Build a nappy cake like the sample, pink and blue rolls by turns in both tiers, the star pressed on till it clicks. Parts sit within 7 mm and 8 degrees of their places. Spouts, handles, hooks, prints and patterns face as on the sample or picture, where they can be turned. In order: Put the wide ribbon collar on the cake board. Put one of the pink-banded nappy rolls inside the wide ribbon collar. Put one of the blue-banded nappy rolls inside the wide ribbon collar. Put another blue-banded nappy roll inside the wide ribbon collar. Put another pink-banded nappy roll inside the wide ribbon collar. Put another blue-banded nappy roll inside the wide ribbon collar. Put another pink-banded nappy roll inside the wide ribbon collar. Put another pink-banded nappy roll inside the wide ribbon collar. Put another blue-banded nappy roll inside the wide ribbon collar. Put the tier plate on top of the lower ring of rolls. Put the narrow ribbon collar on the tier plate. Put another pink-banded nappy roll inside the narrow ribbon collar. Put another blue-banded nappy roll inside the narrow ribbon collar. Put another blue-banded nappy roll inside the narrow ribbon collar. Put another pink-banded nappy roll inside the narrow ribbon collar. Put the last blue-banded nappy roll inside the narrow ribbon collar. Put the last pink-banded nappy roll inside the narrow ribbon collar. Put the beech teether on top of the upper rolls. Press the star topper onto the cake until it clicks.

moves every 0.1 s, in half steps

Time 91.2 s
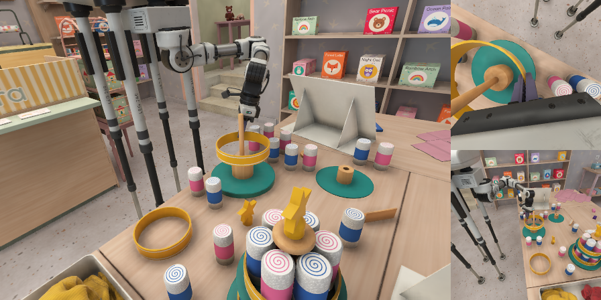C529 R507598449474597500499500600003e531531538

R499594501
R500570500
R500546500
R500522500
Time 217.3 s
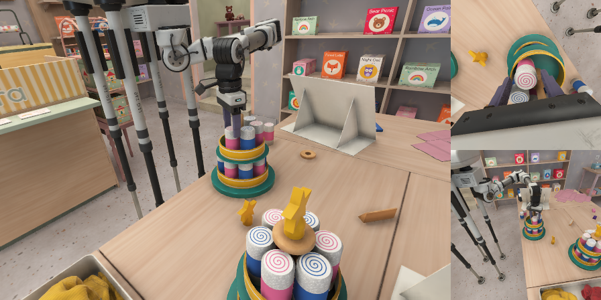C529 R501577418500600501463499593060e539514499

R507442518500502500500
R515438541500510500500
R524436564500518500506
R535450581500526500500
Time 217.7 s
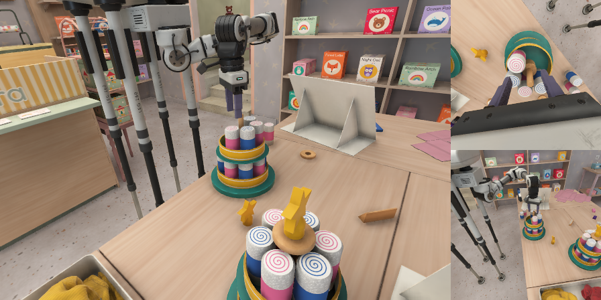C529 R504565426500600500469500595060e537510509

R539470588501530501500
R544500589501532501500
R545522591500534500500
R542540588501534499500
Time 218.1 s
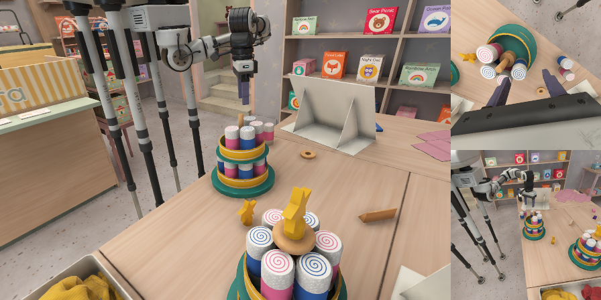C529 R512563444499600500491500600066e533516531

R538552584501534499500
R532562578503534500500
R529566578501534501500
R525568576500534500500
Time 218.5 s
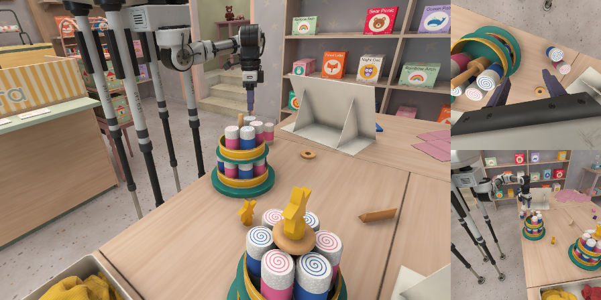C529 R519575461499600500516500599066e524528550

R521572575500532500500
R518574572501534499500
R517574571501532499500
R514568565500524500500
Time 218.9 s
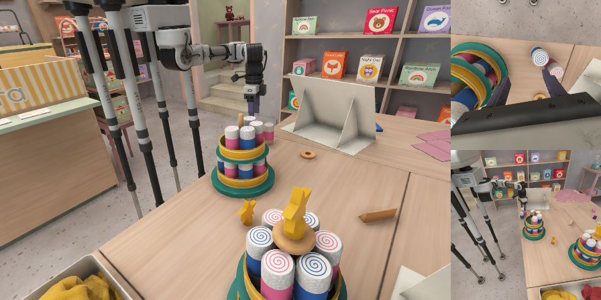C529 R523588475499600500537501593066e510538565

R511560554500514500500
R507546538
R504530524e476516513
R503514511
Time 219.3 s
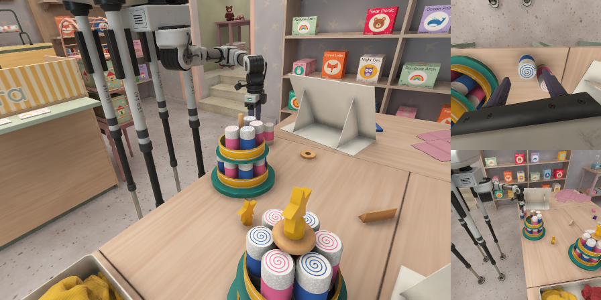C529 R524600485499600499545501589066e501542572

R501504504
hold
hold
R500500500
Re506468500
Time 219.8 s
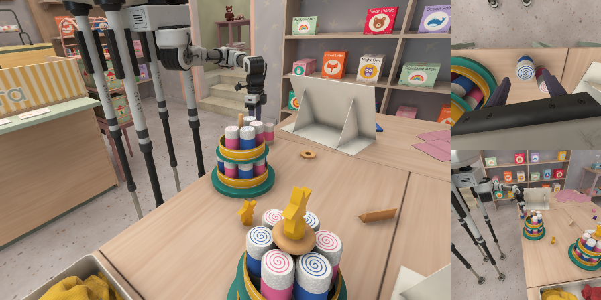C529 R525601486499600500545501589066e500543572

Re510434501
Re516420499
Re511426492
Re510424490
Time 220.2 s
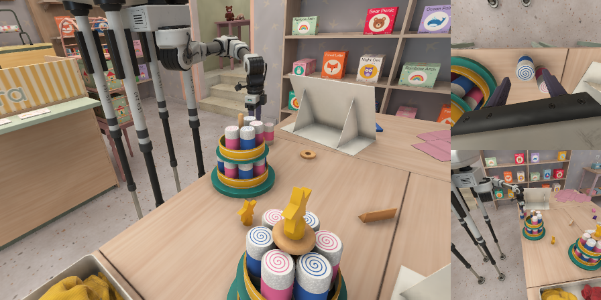C529 R525601486499600500545500589066e503528572

R500500497e510424487
R501498499e507444487
Re501476496
hold
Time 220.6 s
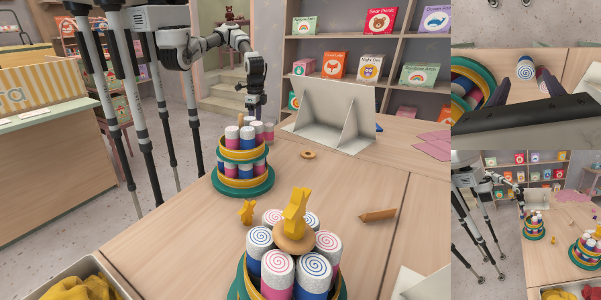C529 R525601486499600500545501590066e504517570

hold
R499518501
R497534500500498500500
R499542499
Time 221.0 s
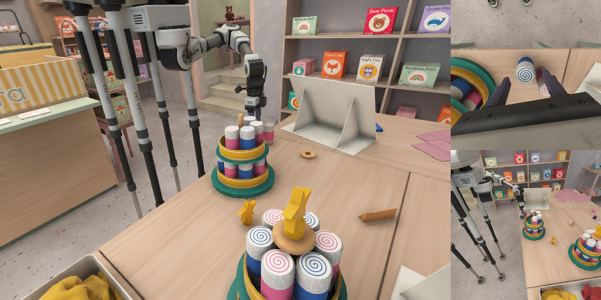C529 R524603486499600500544501590066e505519569

R500540500
R501532501
R500522500500500500465
R500512500
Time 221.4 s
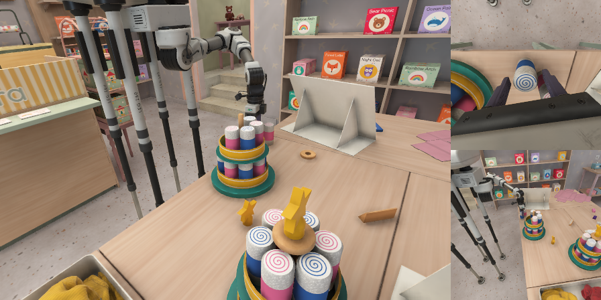C529 R524611486499600500544501590066e506523569

R500506500
hold
hold
hold
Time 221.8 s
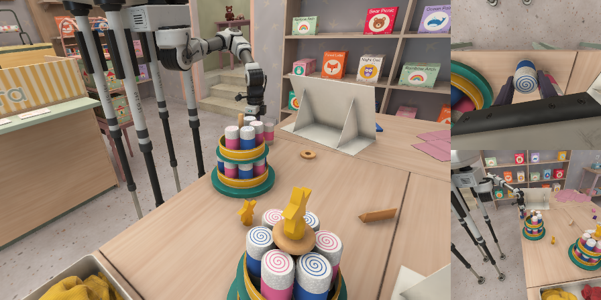C529 R524612486499600500544501590044e506523569

hold
hold
hold
hold
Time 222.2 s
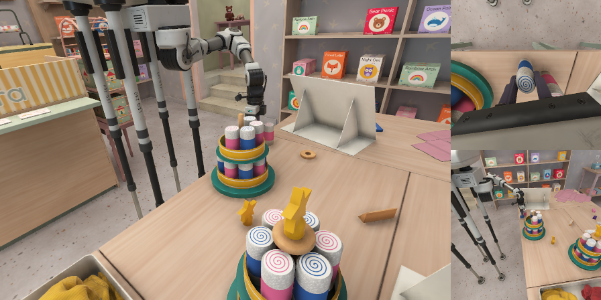C529 R524612486499600500544501590034e506523569

R500478500
R499452499500500500496
R496426490e493462499
R492412477e500458492
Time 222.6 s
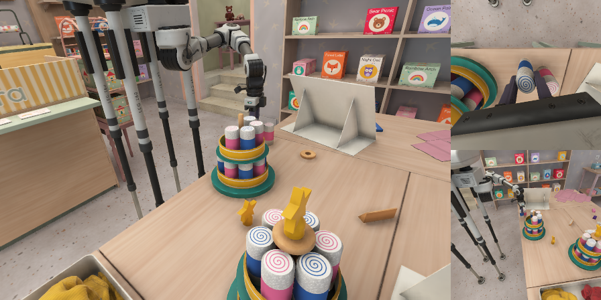C529 R524603485499600500544501590034e505518569

R485408465500502500500e510454482
R479410453500504500500e521454470
R472418443
R468424436501504501500
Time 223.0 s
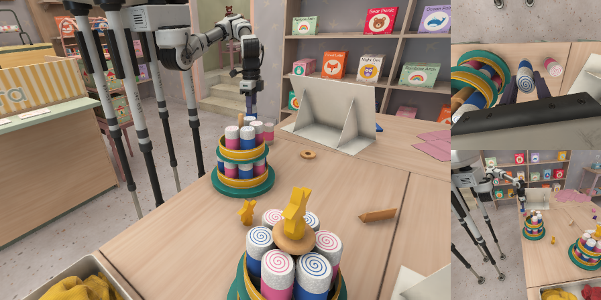C529 R519583474500600500545500589033e509509564

R462430431500504500508
R459436428
R449440432499502501500
R444442435500504503500e544482431
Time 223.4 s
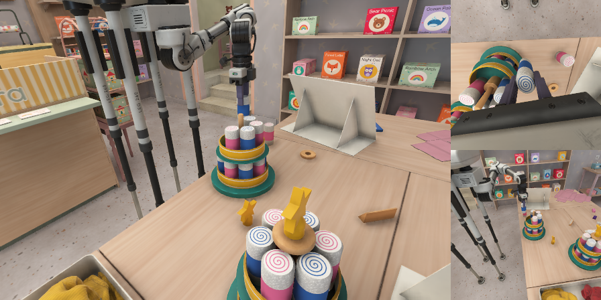C529 R512571462500600500547500588033e518500550

R439446433e550498422
R442452431500504500500e548494412
R452458421500504500500e553502397
R466464412499504501500e546500390
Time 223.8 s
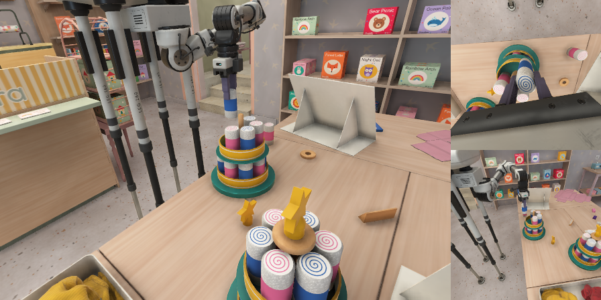C529 R500560447500600501550499587033e528499532

R476472414e530490397
R485478425500502500500e523498410
R489486443e523520429
R494494460e517520455
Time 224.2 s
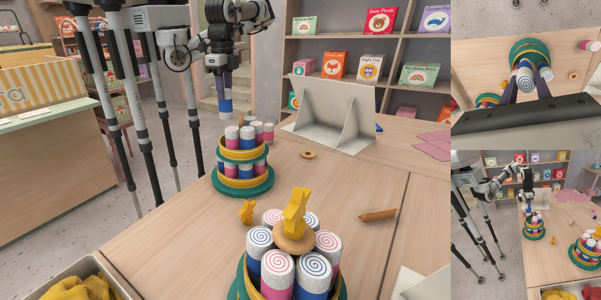C529 R496555430499600501551500586033e534500512

hold
R500500494
hold
hold
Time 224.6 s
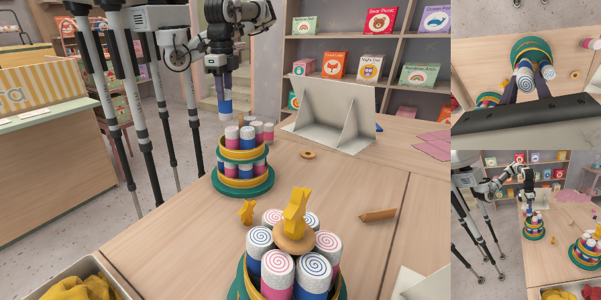C529 R496555429499600501551500586033e535501509

R500518500
R499536501
R500556500
R500570500
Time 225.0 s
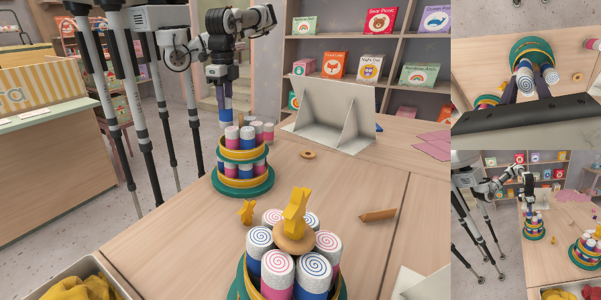C529 R496562429499600501551500586033e536503509

R500576500
R501570501
R500558500
R500546500
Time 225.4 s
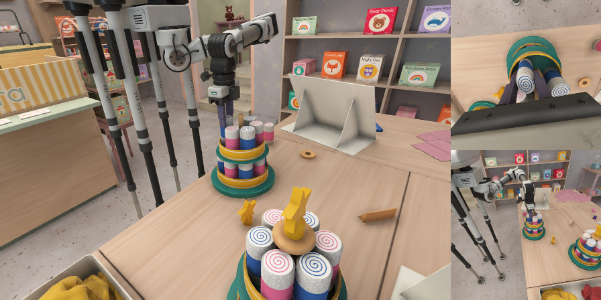C529 R496578429499600501551500586033e538510508

R500534500
R500522500499500501527
R500512500
hold
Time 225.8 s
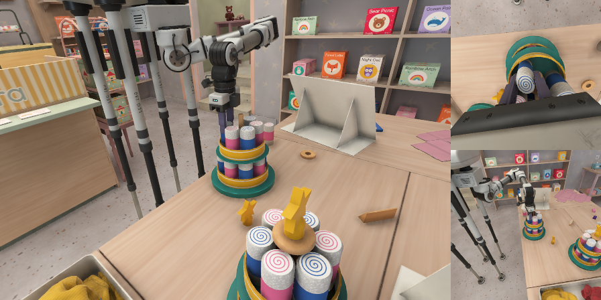C529 R496582429498600500551501586033e538513508

hold
hold
hold
hold
hold
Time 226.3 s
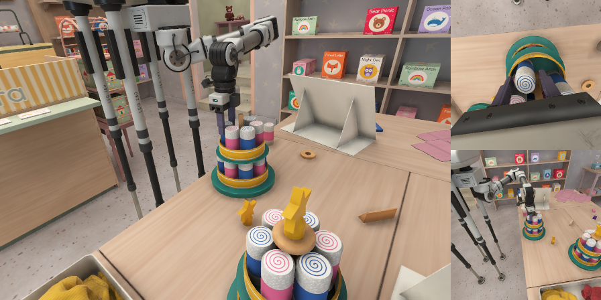C529 R496582429499600500551501586060e538513508

hold
hold
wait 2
R500478500
R500454503
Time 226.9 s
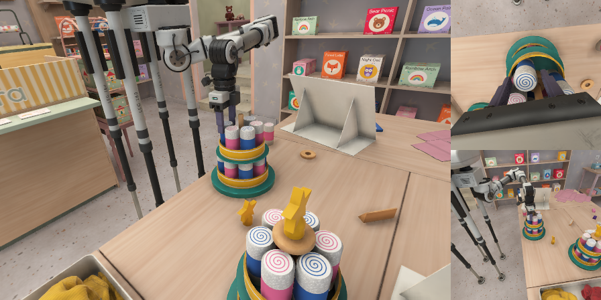C529 R496579429499600500551501586060e538512508

R504440510500492500500
R510440524501482499500
R522446548500472500500
R534454571500466500500
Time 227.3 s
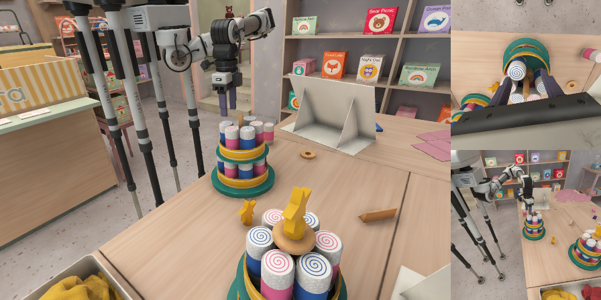C529 R499568434499600500541500591060e535506516

R545472585500464500500
R549490586500462500506
R551514582500462500500
R552532578503462500500
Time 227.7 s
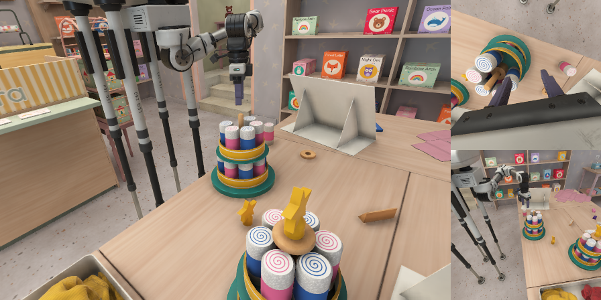C529 R509567453499600499511501599060e527507540

R554546574503462500500
R555552569500462500500
R554558565500464500500
R554560562501464499500
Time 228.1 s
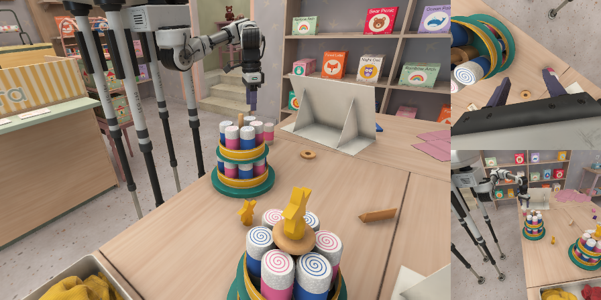C529 R520578468499600500484500599066e517513556

R554560562501462499500
R554560562500462500500
R554560560500462500500
R554560560501464499500
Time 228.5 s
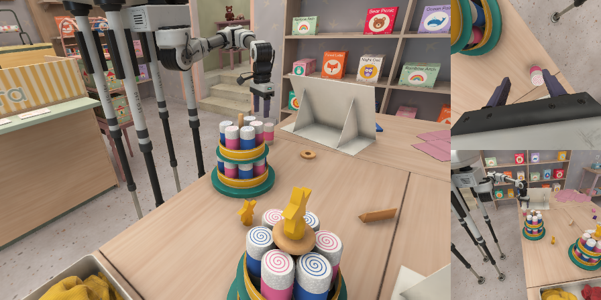C529 R532591481499600500458500591066e509520566

R549556555501466499500
R542550548501470499500
R531538534499478499500
R520526523500486500500
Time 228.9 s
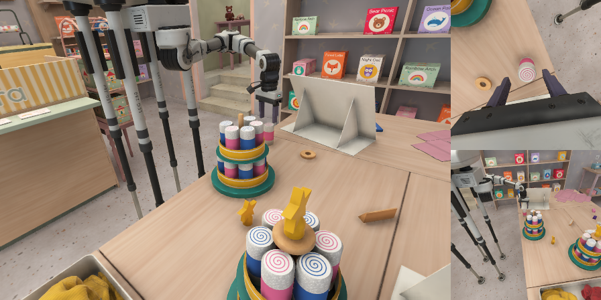C529 R539600490499600499441500581066e504524570

R510512510
R503504503501498499500
hold
hold
